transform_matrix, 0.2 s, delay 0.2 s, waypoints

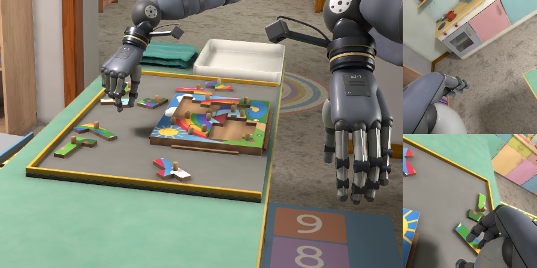R 579 -307 77, -1 2 -100, 66 75 1, 17, tips 15 25 124, 15 68 125, 7 44 75, -10 40 66, -21 39 59. L 359 430 231, 0 0 -100, -17 -99 0, 96, tips 15 12 123, 21 -106 124, 4 -106 125, -13 -107 122, -28 -104 102. Base. Camera 707 1185 595, -19 -91 -37, -98 19 5
right matrix: -0.755 0.656 -0.009 0.579 0.656 0.755 0.021 -0.307 0.020 0.010 -1.000 0.077; gripper: 0.017; thumb: 0.015 0.025 0.124; index: 0.015 0.068 0.125; middle: 0.007 0.044 0.075; ring: -0.010 0.040 0.066; little: -0.021 0.039 0.059
left matrix: 0.986 -0.167 -0.002 0.359 -0.167 -0.986 -0.001 0.430 -0.002 0.001 -1.000 0.231; gripper: 0.096; thumb: 0.015 0.012 0.123; index: 0.021 -0.106 0.124; middle: 0.004 -0.106 0.125; ring: -0.013 -0.107 0.122; little: -0.028 -0.104 0.102
base: 0.000 0.000 0.000

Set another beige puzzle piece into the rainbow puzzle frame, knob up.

right matrix: -0.865 0.502 0.002 0.644 0.502 0.865 0.000 -0.304 -0.002 0.001 -1.000 0.060; index: 0.015 0.069 0.126; middle: 0.007 0.044 0.074; little: -0.021 0.039 0.058
left matrix: 0.985 -0.172 -0.002 0.359 -0.172 -0.985 0.001 0.430 -0.002 -0.001 -1.000 0.231
